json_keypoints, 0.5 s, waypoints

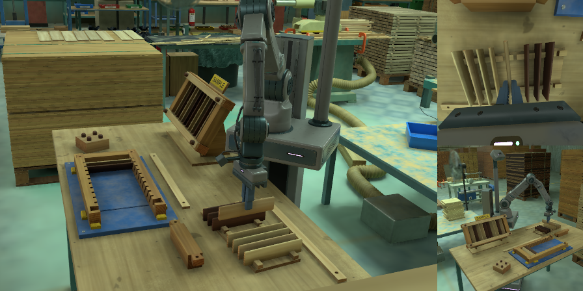R 535 103 107, -1 -1 -100, -63 -78 1, 6. Base. Camera 1730 534 754, -86 -38 -35, -42 91 4
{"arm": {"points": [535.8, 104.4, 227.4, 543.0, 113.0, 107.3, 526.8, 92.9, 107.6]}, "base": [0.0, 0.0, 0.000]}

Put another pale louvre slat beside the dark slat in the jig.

{"arm": {"points": [522.5, -58.4, 239.1, 512.6, -73.9, 120.1, 499.9, -88.6, 124.8]}}
